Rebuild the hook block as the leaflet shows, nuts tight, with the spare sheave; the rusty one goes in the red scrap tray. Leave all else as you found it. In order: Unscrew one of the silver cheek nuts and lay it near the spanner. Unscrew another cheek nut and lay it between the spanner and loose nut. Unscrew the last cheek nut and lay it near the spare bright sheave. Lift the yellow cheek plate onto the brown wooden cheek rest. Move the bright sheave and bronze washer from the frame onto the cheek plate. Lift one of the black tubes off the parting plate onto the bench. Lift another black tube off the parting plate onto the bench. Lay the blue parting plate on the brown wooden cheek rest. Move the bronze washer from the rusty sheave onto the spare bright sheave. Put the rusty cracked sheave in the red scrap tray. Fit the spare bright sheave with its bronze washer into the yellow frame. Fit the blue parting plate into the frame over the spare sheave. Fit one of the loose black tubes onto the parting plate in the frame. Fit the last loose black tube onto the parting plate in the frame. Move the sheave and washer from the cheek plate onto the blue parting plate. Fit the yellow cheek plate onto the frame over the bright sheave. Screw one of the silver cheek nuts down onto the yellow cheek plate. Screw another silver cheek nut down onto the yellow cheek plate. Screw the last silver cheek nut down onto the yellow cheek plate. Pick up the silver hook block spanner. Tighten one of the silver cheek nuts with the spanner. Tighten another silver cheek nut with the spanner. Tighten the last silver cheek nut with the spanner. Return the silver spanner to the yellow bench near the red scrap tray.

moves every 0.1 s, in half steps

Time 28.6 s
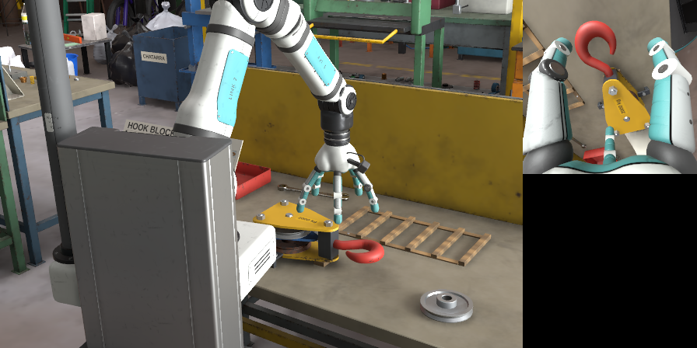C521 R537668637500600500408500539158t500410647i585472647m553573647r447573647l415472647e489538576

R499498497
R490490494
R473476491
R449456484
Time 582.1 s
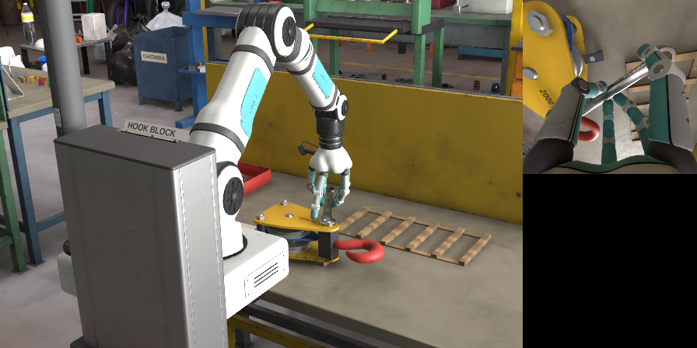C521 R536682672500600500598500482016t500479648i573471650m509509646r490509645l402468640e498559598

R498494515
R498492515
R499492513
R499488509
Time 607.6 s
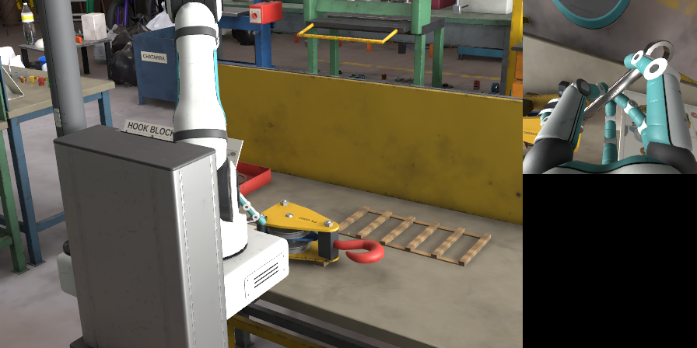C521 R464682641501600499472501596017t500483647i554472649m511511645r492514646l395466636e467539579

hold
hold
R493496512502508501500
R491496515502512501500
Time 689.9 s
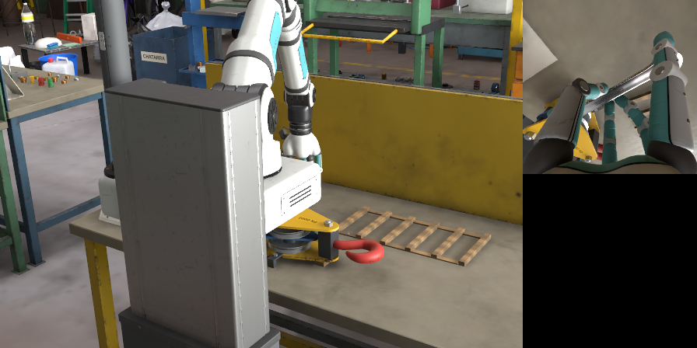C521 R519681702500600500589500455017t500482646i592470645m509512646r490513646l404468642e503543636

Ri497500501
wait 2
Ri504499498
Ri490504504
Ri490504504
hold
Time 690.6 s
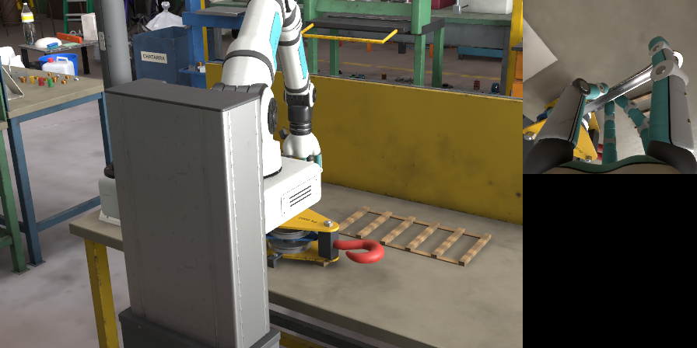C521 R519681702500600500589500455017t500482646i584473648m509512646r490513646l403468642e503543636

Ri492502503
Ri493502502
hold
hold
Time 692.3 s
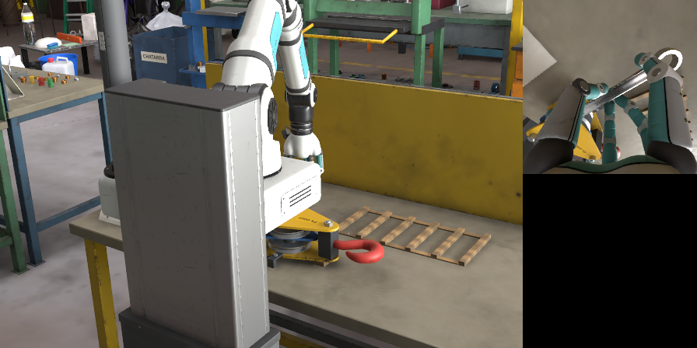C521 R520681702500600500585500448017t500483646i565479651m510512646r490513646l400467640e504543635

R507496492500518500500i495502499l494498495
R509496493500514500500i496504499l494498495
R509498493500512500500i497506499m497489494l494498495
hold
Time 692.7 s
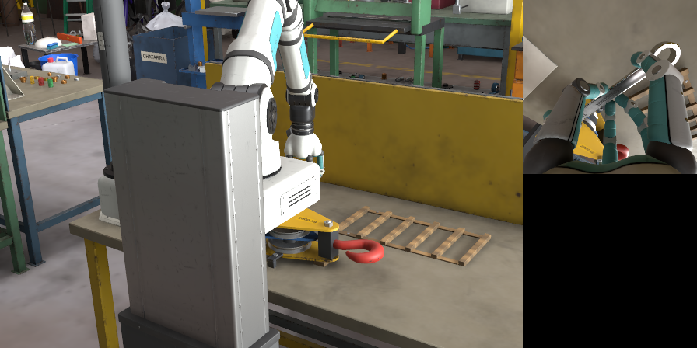C521 R520681702500600500580500440017t500482646i562474650m511511646r491513646l398467638e504543635

hold
hold
R509496493501508498500
R510496492501512498500
R512496491500514500500l495499496
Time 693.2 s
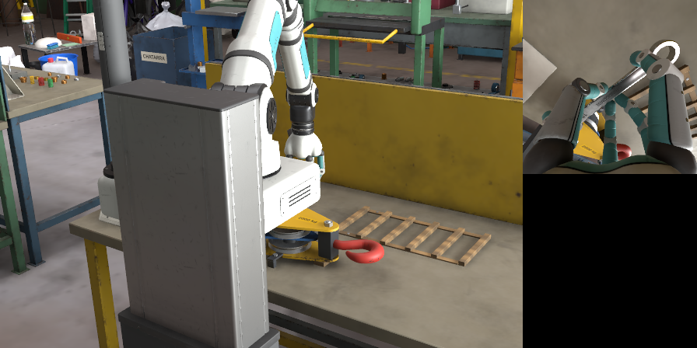C521 R520681701500600500578500438017t500482646i562472649m511511646r492513646l397466637e504542635

R512498491500514500500
R512498491i499512500m496491495
Rr498488495
Ri500513501
Ri500512501m496491495r498487495
hold
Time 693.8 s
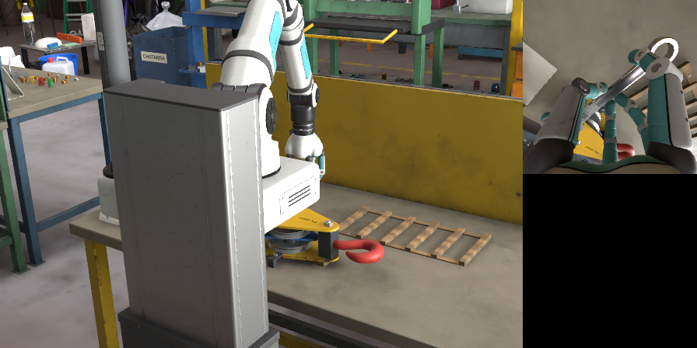C521 R521681701499600500576501435016t500481647i561470649m511510646r492513646l394466636e504542635

hold
R512498491501508498500
R512498491501510498500
R514496492498512499500
hold
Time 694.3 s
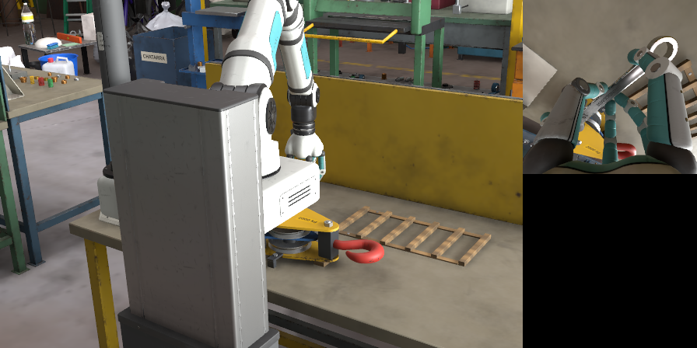C521 R521681701499600500574500433017t500481647i560469649m511510646r492513646l394466636e504542635

R512498491
R512498491501508498500
hold
hold
hold
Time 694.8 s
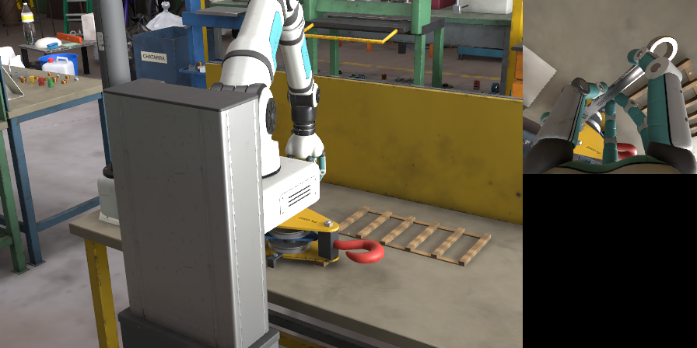C521 R521681701500600500574500433016t500481647i560469649m511510646r492513646l394466636e505542635

R512496491500508500500
R513496489500510500500
R515498490499512497500
R515498490499512497500
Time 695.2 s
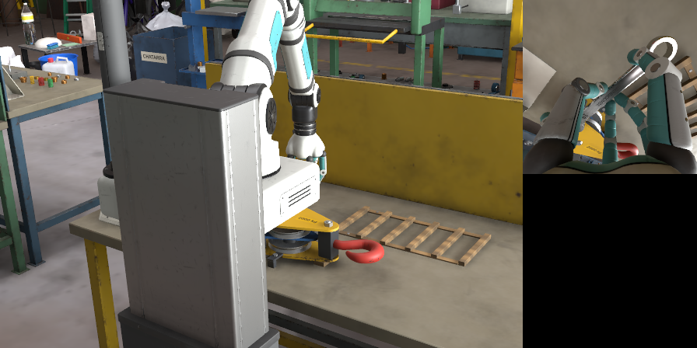C521 R522681701500600500572500431016t500481647i560469649m511510646r492513646l394466636e505542635

hold
R512496491500508500500
hold
hold
R512498491
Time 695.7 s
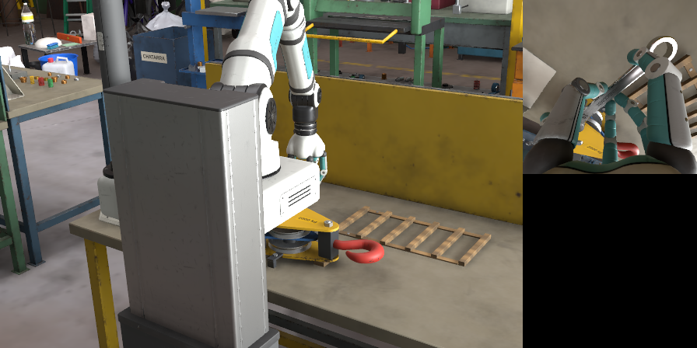C521 R522681701499600500572501430017t500481647i560469649m511510646r492513646l394466635e505542635

R513498489500510500500
R513498489500512500500
R513498489499512497500
R513496489
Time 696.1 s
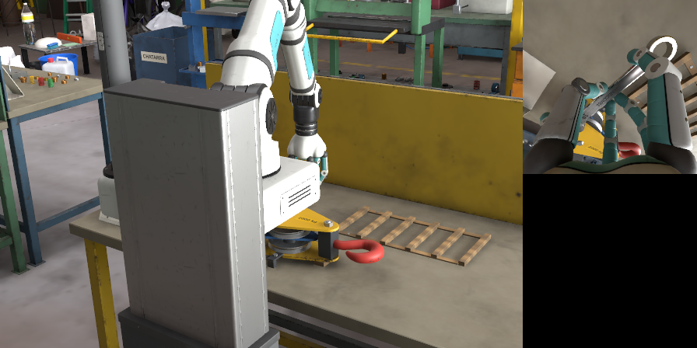C521 R522681700500600500570500428017t500481647i560469649m511510646r492513646l394466635e505542634

hold
hold
R507498492500506500500
hold
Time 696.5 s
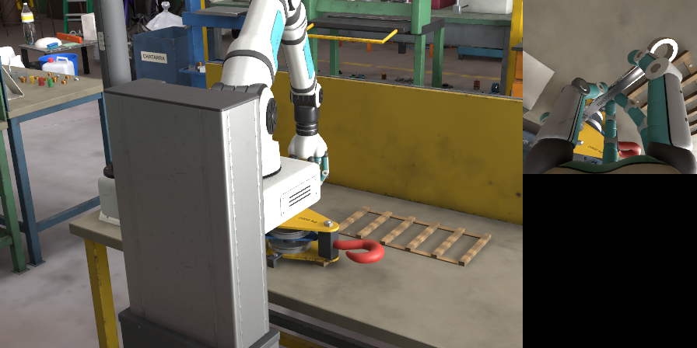C521 R523681700500600500569501428017t500481647i560470649m511510646r492513646l394466635e505542634

hold
R509498493500508500500
R510498492
R511498490498510499500
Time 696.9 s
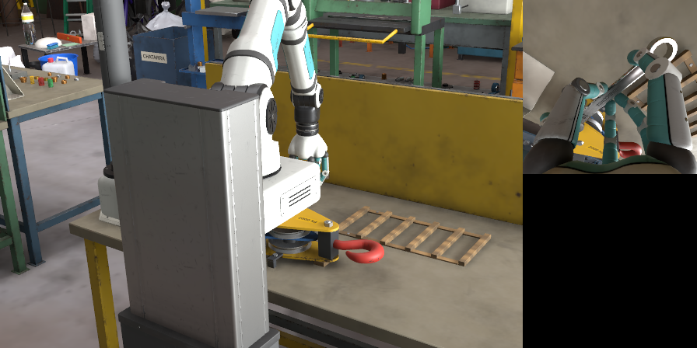C521 R523681700500600501568501427017t500481647i560470649m511510646r492513646l394466635e506542634

R511498490498510499500
R511498490
hold
hold
R511498490500508500500
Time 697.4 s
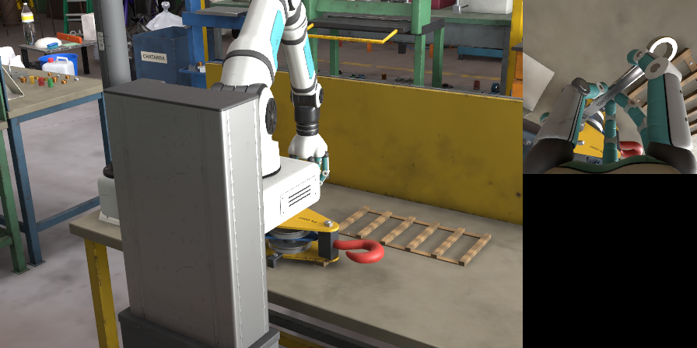C521 R523681700500600500567500426017t500481647i559469649m511510646r492513646l394466635e506542634

R512498488500510500500
hold
R514498488498510499500
hold
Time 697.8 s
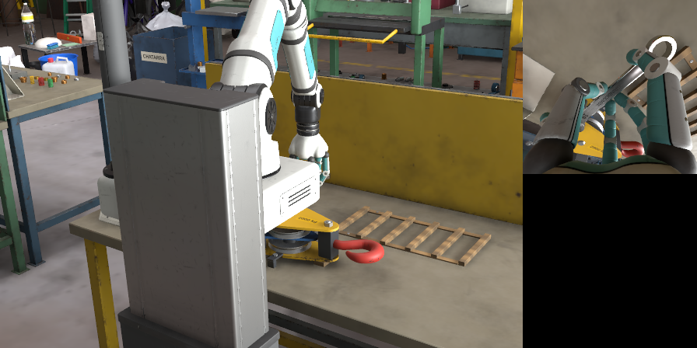C521 R524681699500600500566501425017t500481647i559468649m511509646r492513646l394466635e506541634

hold
hold
R512498488500510500500
R514498488500512500500
R514498488
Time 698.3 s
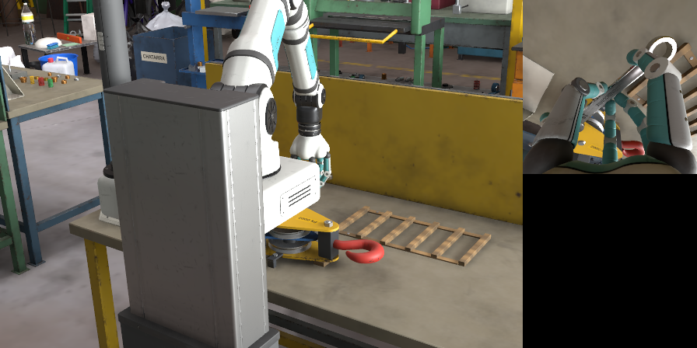C521 R524681699499600501564501423017t500481647i559469649m511509646r492513646l394466635e506541634

R511498490498510499500
hold
hold
hold
R511498490500508500500
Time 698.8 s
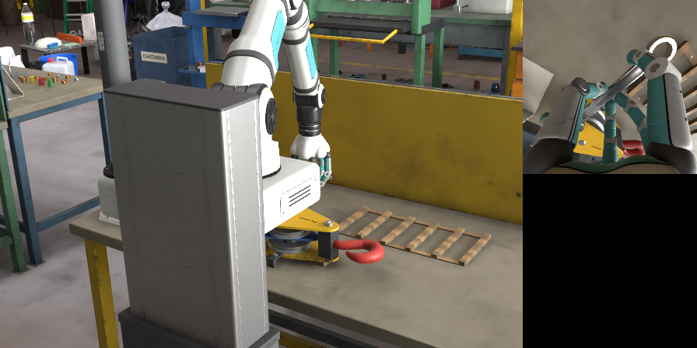C521 R525681699500600500563501422017t500481647i559469649m511510646r492513646l394466635e506541634

R512498488500510500500
R513498487498510499500
R512498488498510499500
hold
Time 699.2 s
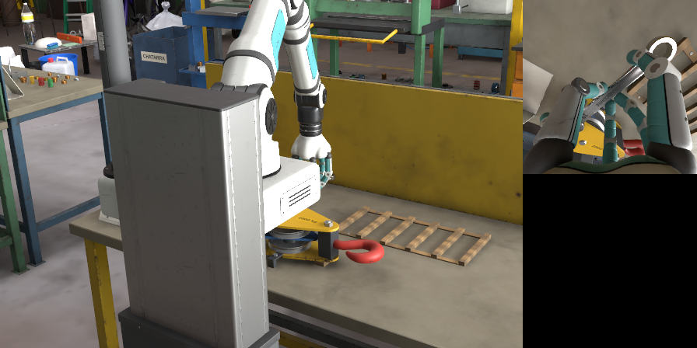C521 R525681698500600500561501421017t500481647i559469649m510510646r492513646l394466635e507541633

hold
hold
R509498489500508500500
R509498489500510500500
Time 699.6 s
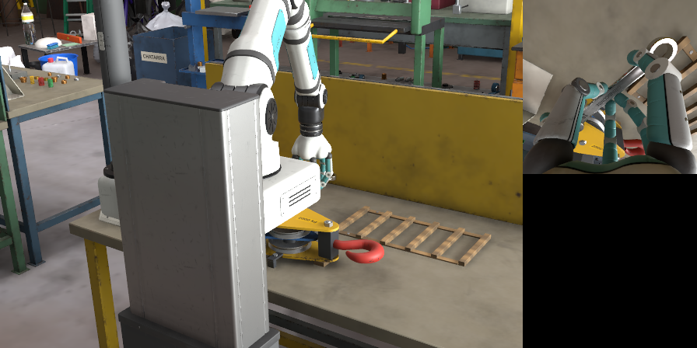C521 R526681698500600501560501420017t500481647i559470649m510510646r491513646l394466635e507541633

R509498489498510499500
R509498489
R509498489500508500500
hold
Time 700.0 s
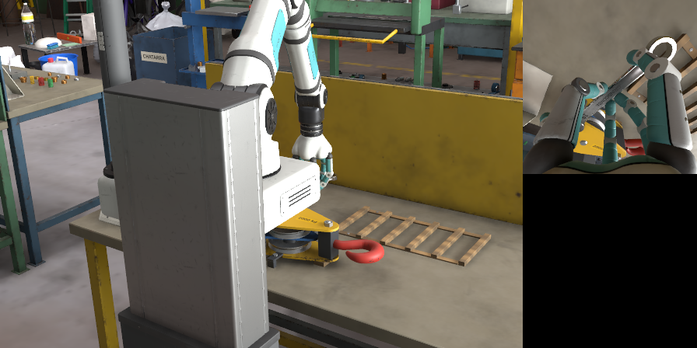C521 R526681698500600501558501419017t500481647i559469649m510510646r492513646l394466635e507541633

hold
R509498489498508499500
R510498487
R510498487498510499500
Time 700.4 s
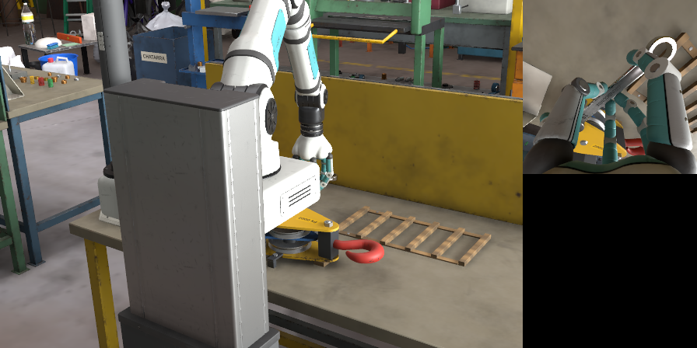C521 R526681697500600501558501418017t500481647i559469649m510510646r492513646l394466635e507541633

R510498487
hold
R509498489500508500500
hold
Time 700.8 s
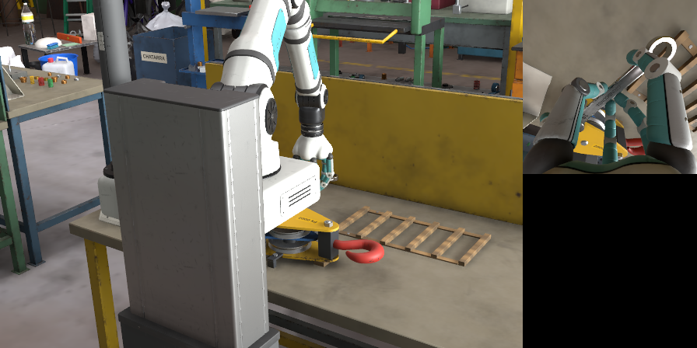C521 R526681697500600501556501417017t500481647i559469649m510510646r492513646l394466635e507541633

hold
R510498487497508501500
R510498487497510501500
R511498486500510500500
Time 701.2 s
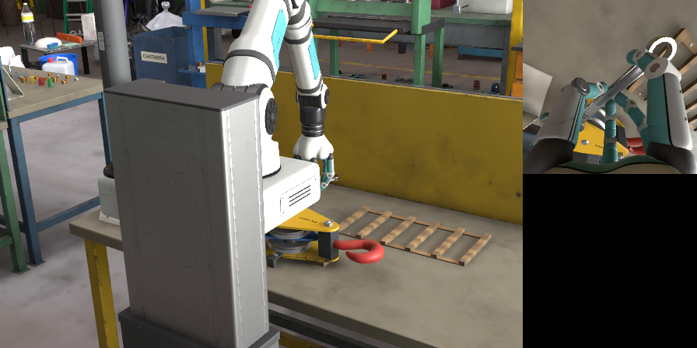C521 R527681697500600500555500417017t500481647i559469649m511510646r492513646l394466635e507541633

R511498486500510500500
hold
hold
R508498491498506499500
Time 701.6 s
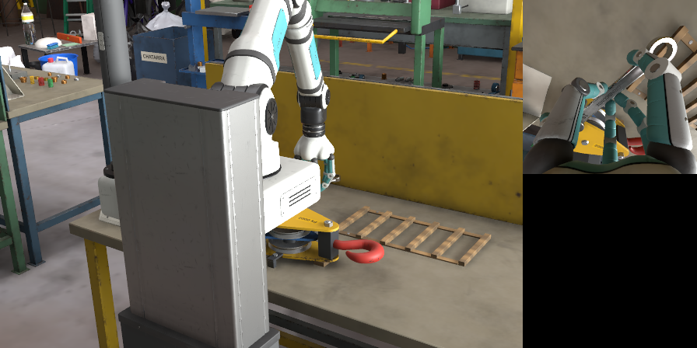C521 R527681696500600501554501416017t500481647i559470649m511510646r492513646l394466635e508540633

hold
hold
R509498489500508500500
R510498487500510500500
R510498487498510499500
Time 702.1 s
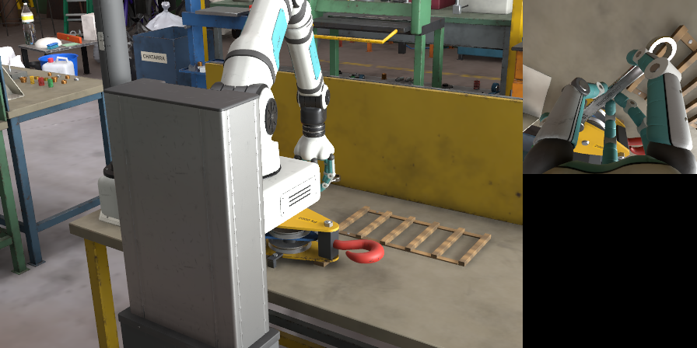C521 R527681696500600501553501415017t500481647i559469649m511510646r492513646l394466635e508540632

R510498487498510499500
hold
R510498487
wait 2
R511498486
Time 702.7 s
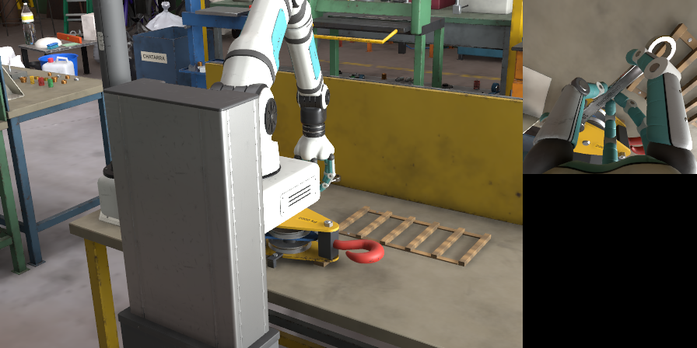C521 R527681696500600501552501415017t500481647i558468649m510509646r492513646l394466635e508540632

R512498484497510501500
R512498484497512501500
R512500484498512499500
hold
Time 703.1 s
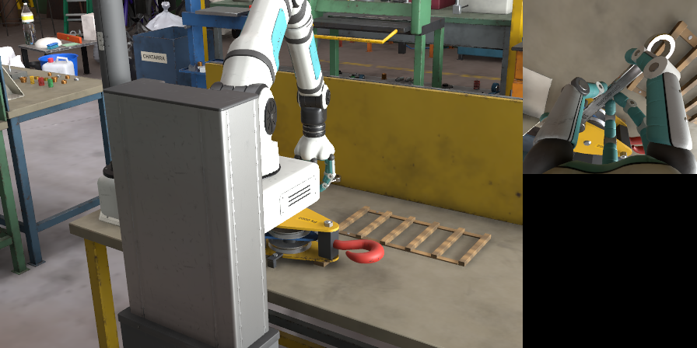C521 R527681696500600501550501413016t500480647i558466649m511509645r492513646l394466635e508540632

R512498484
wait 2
R512500484497510501500
R513500482497512501500
R514498480498514499500
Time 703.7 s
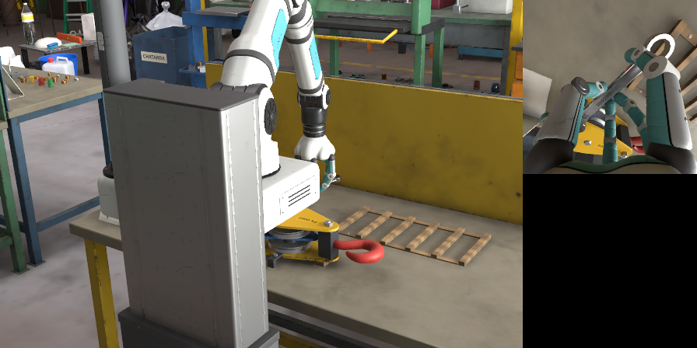C521 R528681696500600501549501413016t500480647i558466649m511508645r492512646l394466635e508540632

R514498480498514499500
Rl499499499
hold
hold
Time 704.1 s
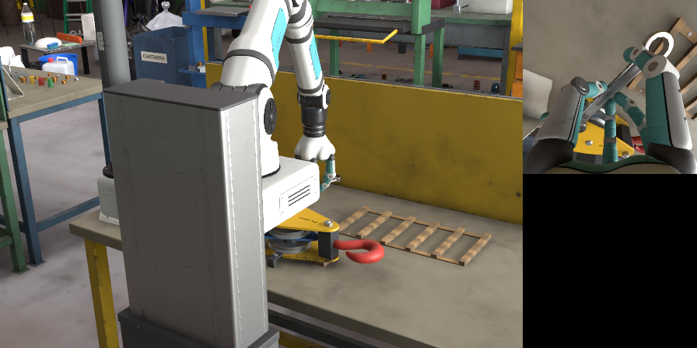C521 R528681696500600501547501412016t500479647i557464648m511508645r492512646l394465635e508540632

R512500484498502499500
R510500487498494499500i503515501
R507500492498488499500
R503500495498484499500
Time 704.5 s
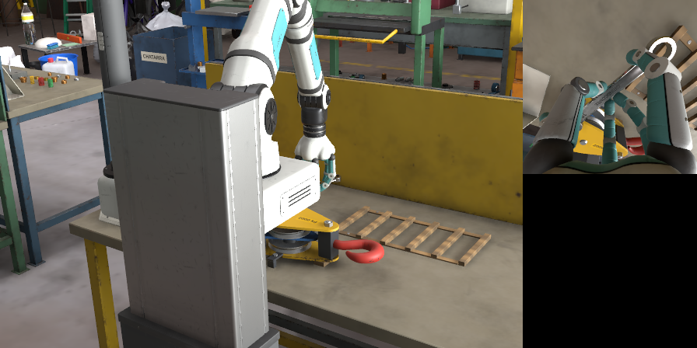C521 R528681696500600501556501417016t500479647i559470649m510508645r491511646l394465635e508540632

R502500497498484499500
R499500497498484499500
R498500499498486499500
R498498499500488500500i500505500m499491495
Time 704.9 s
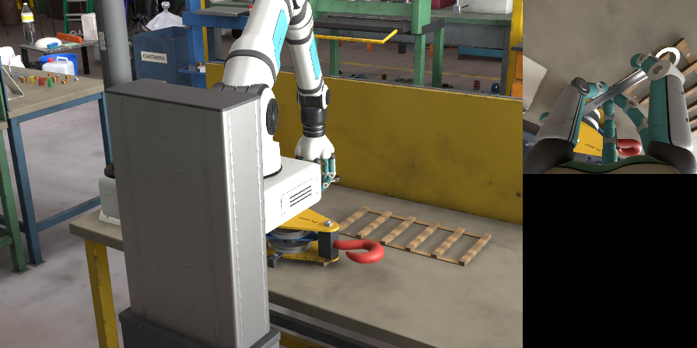C521 R527681697500600500566500425016t500481647i560477649m508510645r489511646l394465635e508541633

R496498500500488500500i500505500m499490495r501489494
R495498501500486500500t500519489i500505500r502488494
R495498501i502509500m499488495
hold
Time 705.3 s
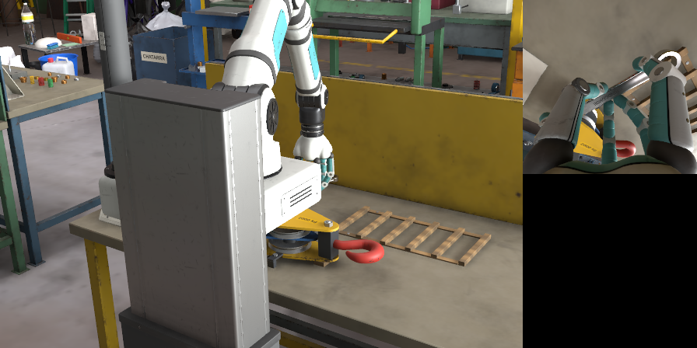C521 R526681697500600500572500430016t500482646i561482649m508512646r489512647l394465635e507541633

hold
Ri501507500
Ri501509499
Ri501510499m499486494
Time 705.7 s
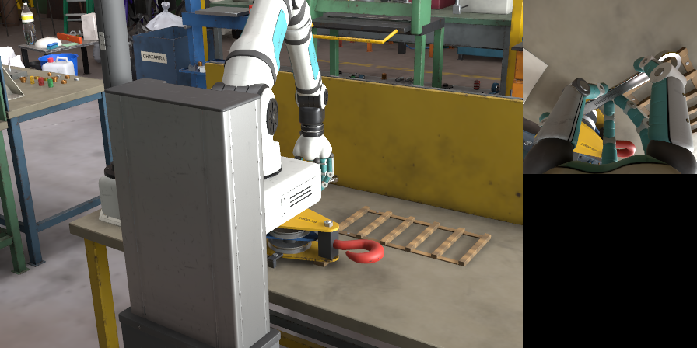C521 R526681697500600500572500430017t500483646i562483649m508512646r489512647l394465635e507541633

Rt500502499i529494495m499498499r503499499l494498494
Rt500507496i547481483m496493496r506493495l496499496
Rt500514492i538483487m493488492r509489492l499500499
Rt500517490i515492493m492486491r509486491l503501503
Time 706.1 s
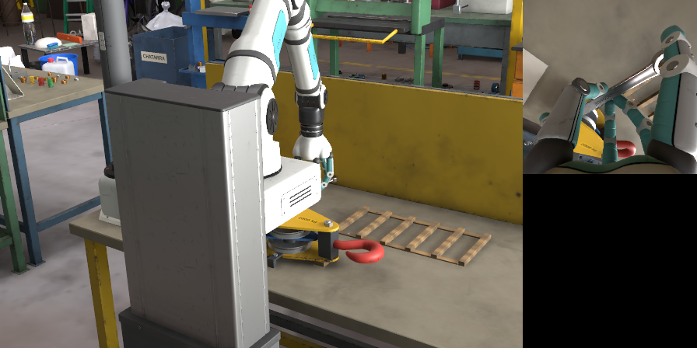C521 R526681697500600500572500430016t500482646i602468638m507512646r492512646l394465635e507541633

R501498498500500500500i495500503m493487492r507487492l504501503
R503498499i493502504r506488493l504501503
R503496502i493502504m494488493r505488493
R504496505i494502503l504502503
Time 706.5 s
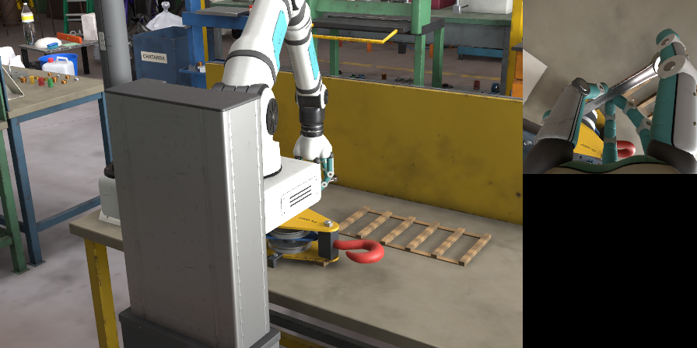C521 R527681698500600500572500430015t500482646i594469642m507512646r492512646l398467639e507542634

R505496508
R508496510i496501502m495487493r504487493
R508496510
R508498510l502500501
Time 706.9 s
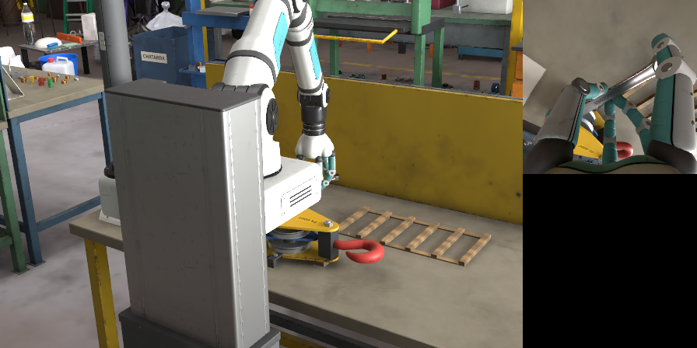C521 R528681701500600500572500430015t500482646i590471645m507512646r491512646l401468640e508543634

R507498509
hold
Rm496487492r504487493l502501501
hold
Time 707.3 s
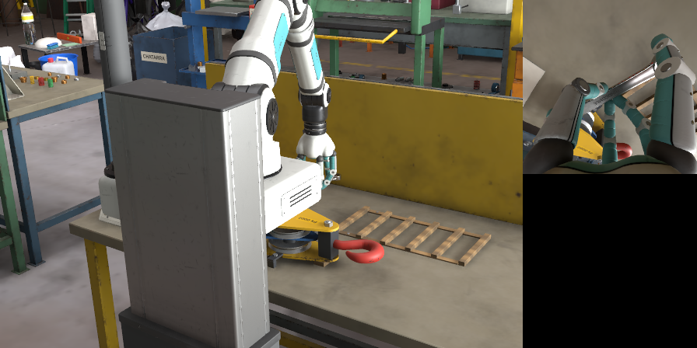C521 R529682702500600500572500430015t500482647i590471645m507512646r491512646l404469642e508544635

Rr503487493l502501501
Rm497487493l503501501
hold
Rl503501502
R502496501m498486493l504501502
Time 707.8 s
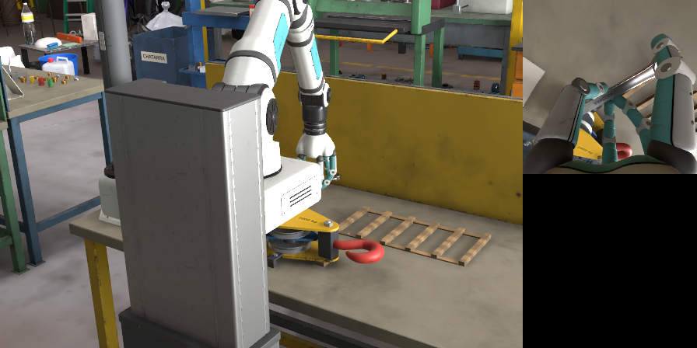C521 R529682702500600500572500430015t500482647i590471645m507511646r491511646l407470643e508544635

R507494509
R510492518500498500500r503487494l502500500
R512494531500492500500l501500500
R514496546500482500500
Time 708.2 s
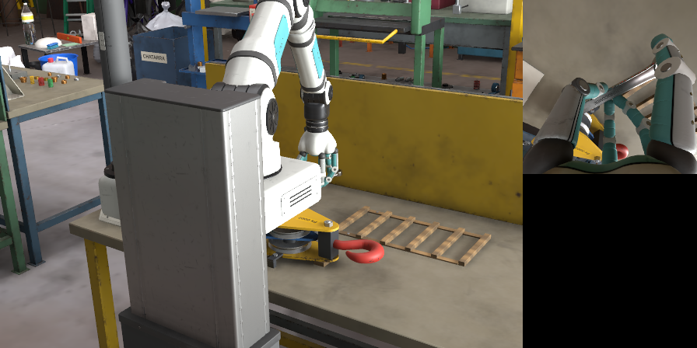C521 R530681706500600500573500432015t500481647i589471645m507511646r491511646l411471645e509547636

R515502560500466500500m498486493r502486493
R511508574502446501500t500518489r501488493
R503520584502426501500
R498528590501412498500
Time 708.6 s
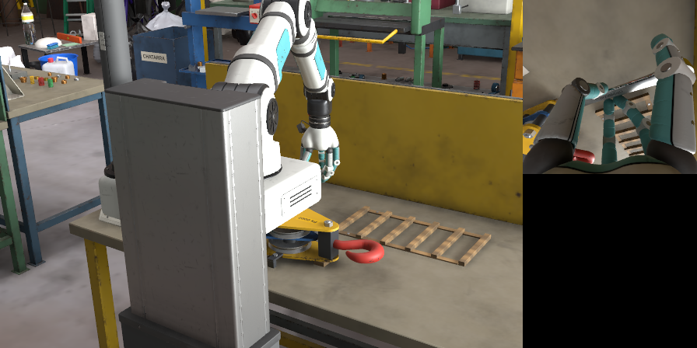C521 R533683722500600500593500465014t500482646i589471645m507512646r491510646l411471645e509560643

R492530584500410496500m498484492r501489494
R487530576501412494500
R486532571504408493500
R484536565506404490500
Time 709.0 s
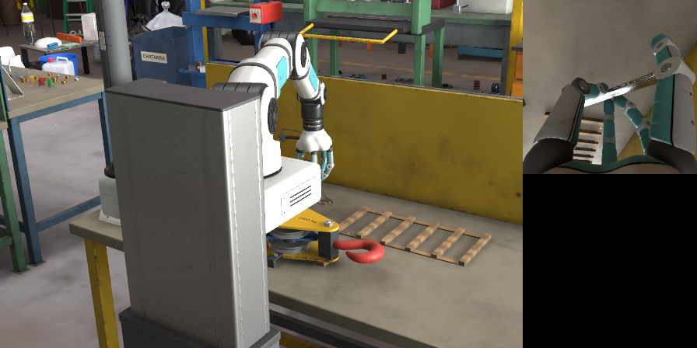C521 R530691740503600501595497531014t500482646i589471645m508512646r491510646l411471645e507584649

R483536555510408487500
R485532545513416487500
R490526532513432489500t500510495m491489491r509496496
R492524521511450493500
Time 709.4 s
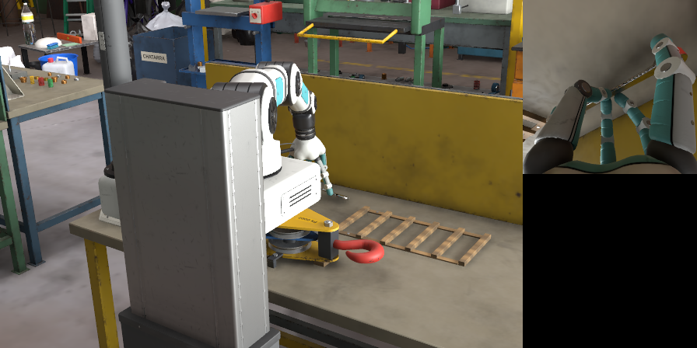C521 R528699750509599511559486579006t500491641i589470645m510511647r492502641l411471645e503598650

R495520513510468495500
R497516505507482497500
R500512500504492498500
R499510497
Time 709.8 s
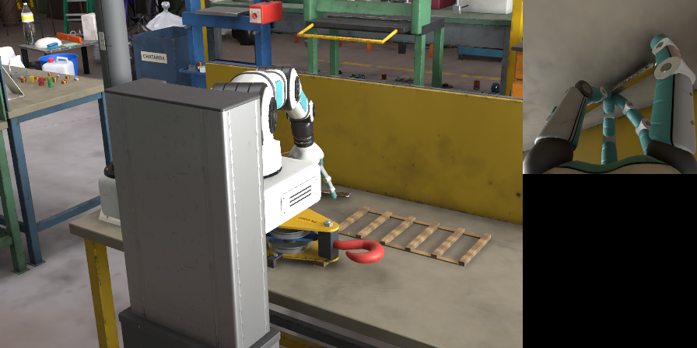C521 R527703753509598517545480587003t500490643i589471645m506513646r496503641l411471645e503601650

R499506497502500501500
R499504497
hold
hold
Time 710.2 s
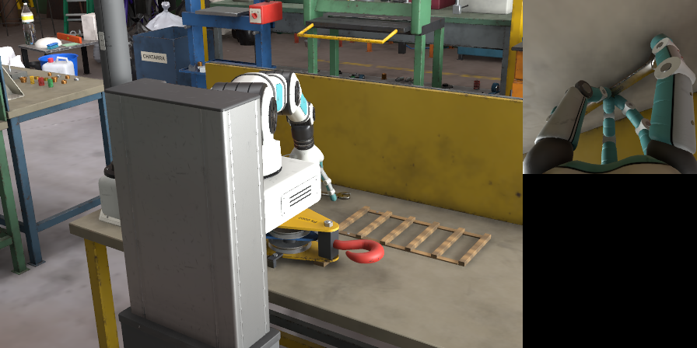C521 R527705753509598518545480587003t500490643i589471645m506513646r496503641l411471645e503603650

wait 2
Rt500507495i501500500m495488492r502500498l499500500
Rt500500499i509498495m499495496r498505502l491497495
Rt500490502i516495491m506503499r492513504l487496492
Rt500485504i517495489m509507501r490517506l483495489
Rt500485505i512496491m509509502l485495489
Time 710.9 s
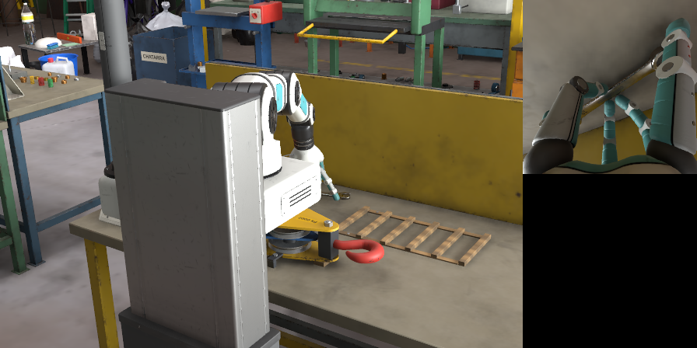C521 R527705753509598518545480587023t500479645i606466635m512516646r490514645l396466636e503603650

Rt500492502i508497492m505506501r493511503l488496491
Ri508497492r497504501
Rt500497501i509497492
hold
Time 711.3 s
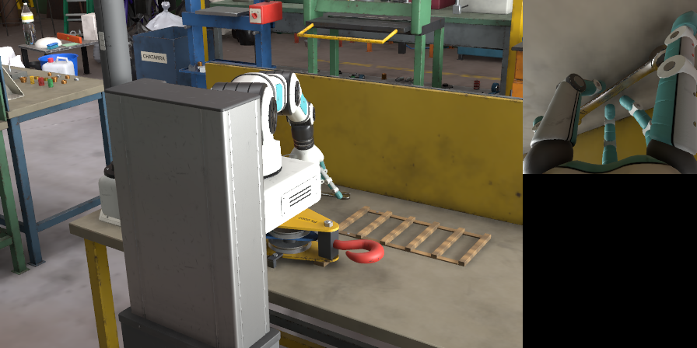C521 R527705753509598518545480587034t500476646i611464631m515520646r485521647l387463629e503603649

R500496496i504499496m500500501r500499500
R500494496t500497502i501500499
R500492496t500497502
R500492496
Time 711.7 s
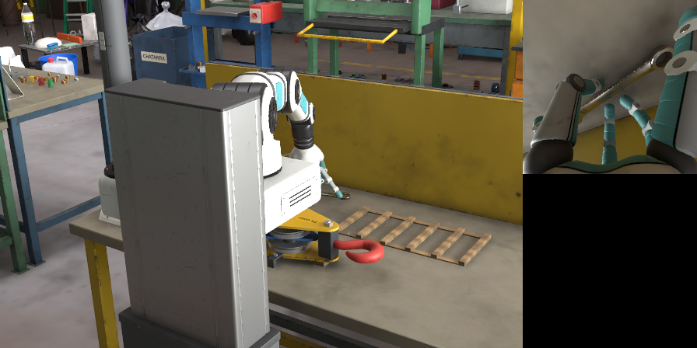C521 R527704753509598518545480587035t500474648i613463629m515520647r485520647l387463629e503602650

Rt500499500
Rt500501499
Rt500502499
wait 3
R500496496
hold
R500494496
